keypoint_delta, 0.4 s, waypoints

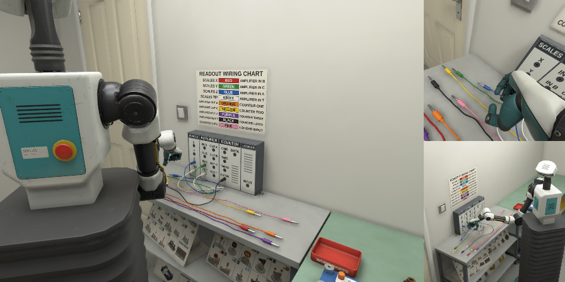R -234 470 1235, -25 95 19, 32 -11 94, 12, tips 17 27 106, 18 64 107, 7 44 74, -10 41 66, -22 39 60. Base. Camera 595, -1 28 96, 100 2 0

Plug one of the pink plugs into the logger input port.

R483576510461483513468490501t500501500i499501500m500500500r500500500l501500500 B500500500
